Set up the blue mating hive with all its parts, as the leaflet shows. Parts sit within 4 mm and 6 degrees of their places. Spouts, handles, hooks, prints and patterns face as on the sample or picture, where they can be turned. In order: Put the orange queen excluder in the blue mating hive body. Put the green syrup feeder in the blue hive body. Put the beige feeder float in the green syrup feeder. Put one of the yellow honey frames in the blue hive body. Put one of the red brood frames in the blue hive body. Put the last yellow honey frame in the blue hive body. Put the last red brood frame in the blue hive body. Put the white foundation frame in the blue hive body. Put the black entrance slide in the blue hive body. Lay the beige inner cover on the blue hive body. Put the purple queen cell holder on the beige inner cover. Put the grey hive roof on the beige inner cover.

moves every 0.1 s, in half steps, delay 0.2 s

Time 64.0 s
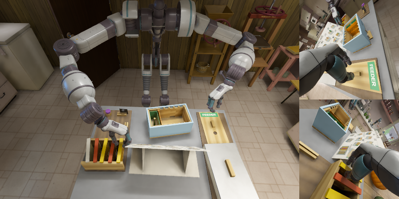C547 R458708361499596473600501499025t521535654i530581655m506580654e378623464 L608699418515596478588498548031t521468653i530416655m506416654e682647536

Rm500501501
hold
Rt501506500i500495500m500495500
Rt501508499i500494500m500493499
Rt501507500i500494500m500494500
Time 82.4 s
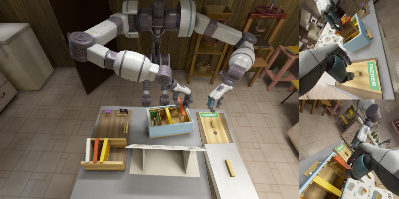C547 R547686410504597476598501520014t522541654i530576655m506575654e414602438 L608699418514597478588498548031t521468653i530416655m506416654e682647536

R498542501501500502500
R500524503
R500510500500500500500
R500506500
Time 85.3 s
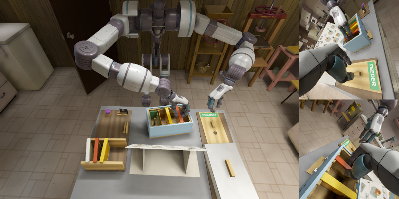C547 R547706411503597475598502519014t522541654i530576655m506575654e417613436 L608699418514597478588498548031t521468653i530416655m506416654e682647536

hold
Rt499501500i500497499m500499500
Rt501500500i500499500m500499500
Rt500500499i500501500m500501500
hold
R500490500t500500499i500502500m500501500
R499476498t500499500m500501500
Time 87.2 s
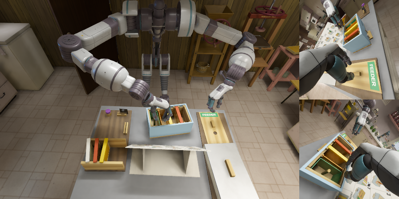C547 R513693393502598480599501514026t521535654i530581655m506581654e392611450 L608699418514597478588498548031t521468653i530416655m506416654e682647536

R405504450506504500500e472512526
R404502448503504500500e475510524
R404502448503506500500e480508520
R403506451504506502500e485510513
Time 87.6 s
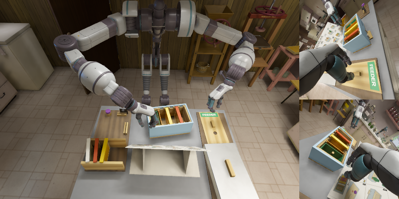C547 R489694380502599484600500510026t521535654i530581655m506581654e383614458 L608699418514596478588498548031t521468653i530416655m506416654e682646536

R405500450504506502500e489508509
R403502451504506502500e494508505
R402502449504506502500e497506505
R403504451504506502500e502506499
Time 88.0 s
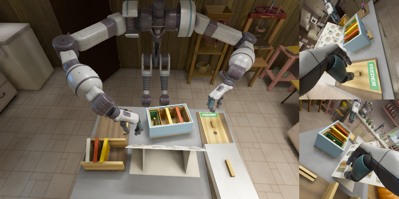C547 R472695371501599486600500506026t521535654i530581655m506581654e381616460 L608699418514597478588498548031t521468653i530416655m506416654e682647536

R405504450504506502500e506508495
R405504450503504500500e511508491
R413508453503504500500e515508487
R426520463503504503500
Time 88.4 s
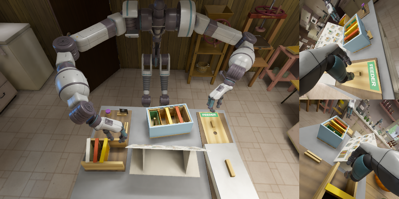C547 R448695359500600490600500502026t521535654i530581655m506581654e381619459 L608699418514597478588498548031t521468653i530416655m506416654e682647536

R455528478503504503500
R480524488
R495514497
hold
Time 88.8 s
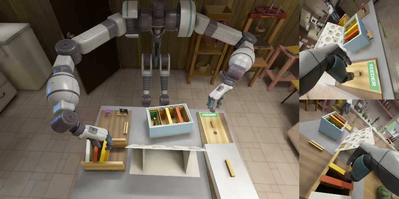C547 R435699352500600492600500500026t521535654i530581655m506581654e384621457 L608699418515597478588498548031t521468653i530416655m506416654e682647536

hold
R502500499
hold
hold
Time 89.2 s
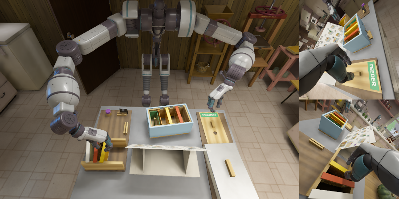C547 R435700352500600492600500499026t521535654i530581655m506581654e384622457 L608699418514596478588498548031t521468653i530416655m506416654e682647536

hold
hold
R501510502
R501520502
R504530502
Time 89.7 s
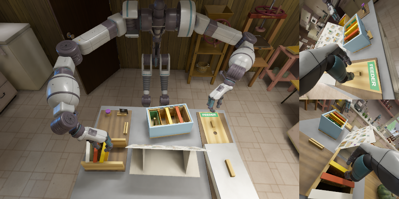C547 R435700351499600492600500499026t521535654i530581655m506581654e385622457 L608699418514597478588498548031t521468653i530416655m506416654e682647536

R503532500
R501530502
R500522500e505504496
R500510500
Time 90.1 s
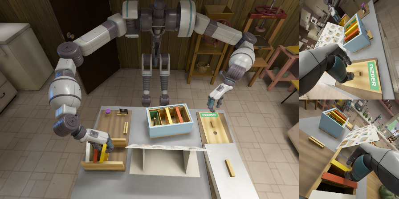C547 R435707352500600492600500499026t521535654i530581655m506581654e386626456 L608699418514597478588498548031t521468653i530416655m506416654e682647536

hold
hold
hold
Rt501508500i500494500m500494500
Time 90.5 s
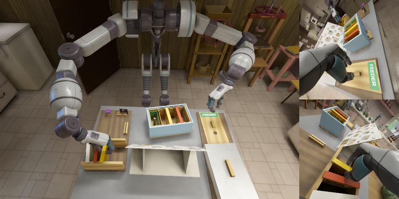C547 R435709352500600492600500499026t521535654i530581655m506581654e386626456 L608699418514597478588498548031t521468653i530416655m506416654e682647536

hold
Rt501507500i500494500
Rt500509499i500495500m500497500
Rt501512497i500493499m501495499
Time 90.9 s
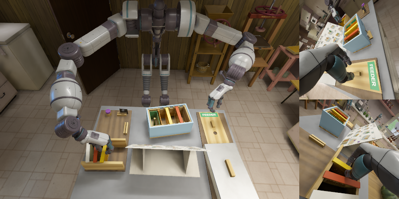C547 R435709352500600492600500499017t522540654i530577655m505577655e386626456 L608699418514597478588498548031t521468653i530416655m506416654e682647536

Rt500513497i500491498m501494498
Rt500512497i500489497m501492497
Rt499511497m500491496
Rt499511497m500491496
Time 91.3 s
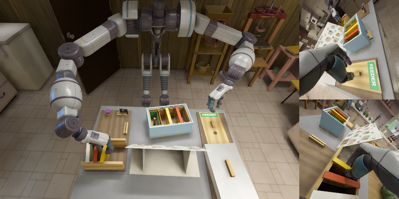C547 R435709352500600492600500499015t522541654i530576656m506576655e386625456 L608699418514597478588498548031t521468653i530416655m506416654e682647536

hold
hold
R500490500
R500474500
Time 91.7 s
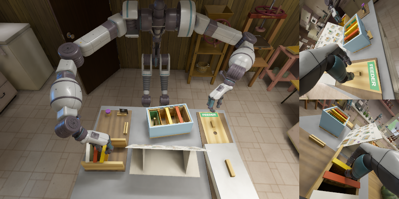C547 R435709352499600492600500499015t521539655i530574655m506574655e386625456 L608699418514597478588498548031t521468653i530416655m506416654e682647536

R500444500
R500420500e490462506
R500400500e488450505
R505392503e488450505
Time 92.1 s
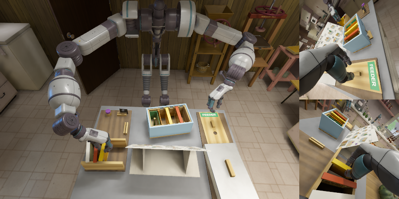C547 R435701352499600492600501499015t521539655i530573655m506574654e384623457 L608699418514597478588498548031t521468653i530416655m506416654e682647536

R522402513e485456510
R542412522500498500500e485458513
R566446538500496500500e486472514
R585478551e488484510
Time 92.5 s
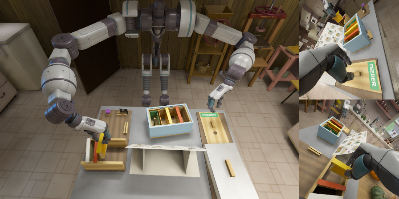C547 R438680353499600491600501499015t521538655i530573655m506574654e381613459 L608699418514597478588498548031t521468653i530416655m506416654e682647536

R596492555502496499500e492490509
R598498556502496499500e495494504
R599494555e498492501
R598498556502496499500e503492497
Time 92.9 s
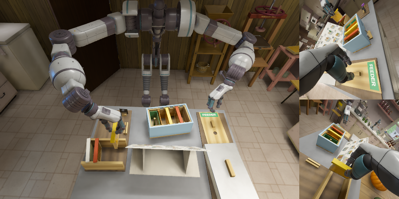C547 R456675364499600491600501502015t521538655i530573655m506574654e379608461 L608699418514597478588498548031t521468653i530416655m506416654e682647536

R596494555e509490492
R596496555500496497500e511490491
R598496553500496497500e515490484
R599496552500496500500e523490478
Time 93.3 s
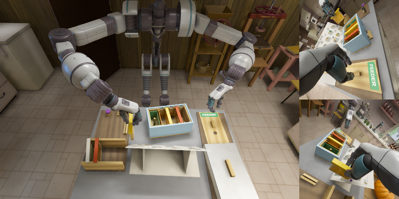C547 R477674376499600492600501504015t521538655i530573655m506574654e380606461 L608699418514597478588498548031t521468653i530416655m506416654e682647536

R601496551500496500500e528490474
R601492548499496498500e534486472
R600498547502496499500e541488468
R603494544500496497500e548486464
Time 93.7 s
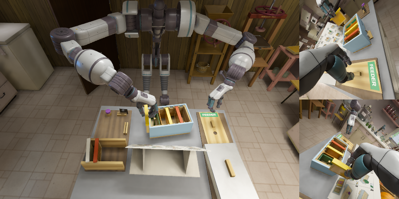C547 R498673388499600491600501507015t521538655i530573655m506574654e385603456 L608699418515596478588498548031t521468653i530416655m506416654e682647536

R604496543500496497500e556486461
R603500541502496499500e557488459
R605494540500496500500e563486460
R605496540499496498500e567486462
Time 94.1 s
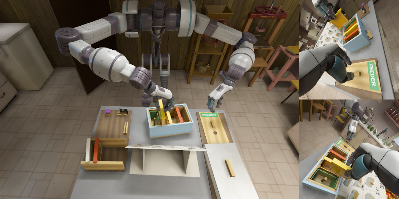C547 R522673398500600492600501510015t521538655i530573655m506574654e398599446 L608699418515597478588498548031t521468653i530416655m506416654e682647536

R605492540499496498500e571482463
R602498540500496500500e574486464
R594510536499496498500e574492466
R577520529499496498500e562500474
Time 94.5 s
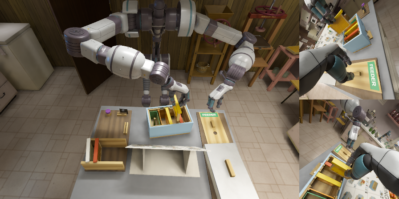C547 R542672406500600491599501512015t521538655i530573655m506574654e410597440 L608699418515597478588498548031t521468653i530416655m506416654e682647536

R547522518e538506483
R516520507e515510493
R501516502e502510499
R498506501e500504500
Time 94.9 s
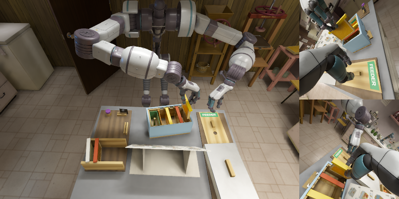C547 R556676411500600491599501514015t521538655i530573655m506574654e423596435 L608699418514597478588498548031t521468653i530416655m506416654e682647536

Re500502500
R500504500
hold
hold
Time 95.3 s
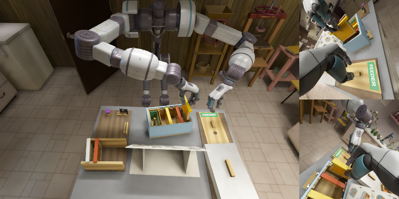C547 R556678412501600491599501514015t521538655i530573655m506574654e423597434 L608699418514597478588498548031t521468653i530416655m506416654e682647536

hold
hold
R501504502503500503500
R503516500505502506500
R504544499508502506500e519516492
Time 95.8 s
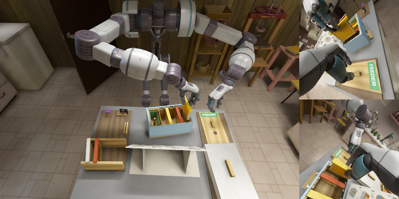C547 R556678411501600491599501514015t521538655i530573655m506574654e423597434 L608699418514597478588498548031t521468653i530416655m506416654e682647536

R503568497e521532490
R500582500504500502500e515544493
R500578500e510546494
R500558500e509534495
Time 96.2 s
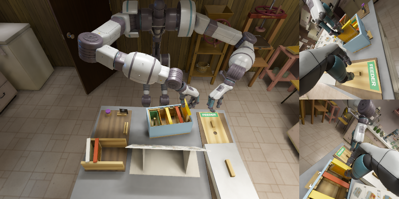C547 R556689411497600495599504514015t521538655i530573655m506574654e428604433 L608699418514597478588498548031t521468653i530416655m506416654e682647536

R500534500500500500500e506522498
R500512500500500500500e503506500
R498508501
hold
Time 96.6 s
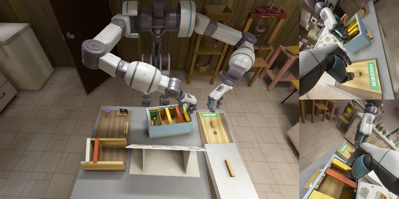C547 R556699411496600496599504514015t521538655i530573655m506574654e429609432 L608699418514597478588498548031t521468653i530416655m506416654e682647536

hold
R500498500
hold
hold
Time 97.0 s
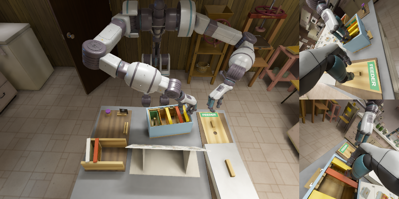C547 R556700412496600497599504514015t521538655i530573655m506574654e429609432 L608699418514597478588498548031t521468653i530416655m506416654e682647536

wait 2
R500500500501502502500
hold
R500502500
R500504500
R500504500
